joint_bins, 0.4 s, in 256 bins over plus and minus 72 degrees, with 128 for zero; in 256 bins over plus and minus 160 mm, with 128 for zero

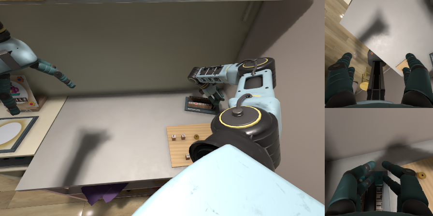R joints 56 85 -89 73 64 -95 -128, 222 -688 914, -64 -41 -65, -54 84 0, 12, tips 19 -14 131, 19 14 131, -19 15 131, -19 -15 131. L joints 122 -4 -107 48 -54 98 -39, 513 -31 1225, 0 0 -100, 0 -100 0, 112, tips 19 66 131, 19 -66 131, -19 -66 131, -19 66 131. Torso joints 760. Base. Camera 106 -60 1457, 44 -48 -76, -74 -68 0

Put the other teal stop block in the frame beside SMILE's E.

126 126 127 126 128 130 128 29 128 128 128 128 128 128 128 127 128 128 129 128 128 128 128 128 128 128 128 255 128 128 128 128 128 128 128 128 128 128 128 128 128 128 128 128
